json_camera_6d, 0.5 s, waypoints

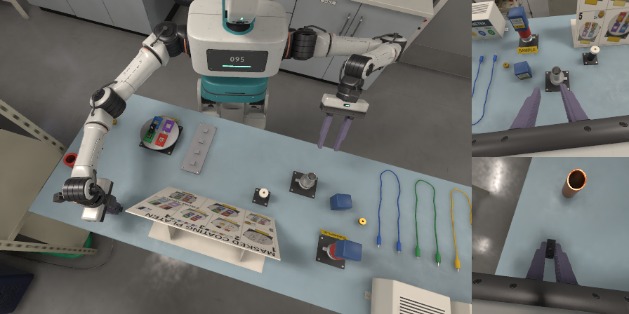R -443 190 875, -9 40 91, 5 -91 40, 18. L 317 -40 817, -13 85 52, -98 -17 4, 44. Base. Camera 910, 4 -40 -92
{"right": {"position": [-0.443, 0.190, 0.875], "rotation": [-0.994, -0.085, -0.064, 0.052, -0.914, 0.402], "gripper": 0.018}, "left": {"position": [0.317, -0.040, 0.817], "rotation": [-0.120, 0.504, -0.855, -0.984, -0.173, 0.036], "gripper": 0.044}, "base": [0.000, 0.000, 0.000]}

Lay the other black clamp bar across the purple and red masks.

{"right": {"position": [-0.417, 0.157, 0.855], "rotation": [-0.990, 0.010, -0.139, -0.071, -0.893, 0.445], "gripper": 0.000}, "left": {"position": [0.317, -0.040, 0.818], "rotation": [-0.112, 0.510, -0.853, -0.985, -0.169, 0.028], "gripper": 0.044}, "base": [0.000, 0.000, 0.000]}
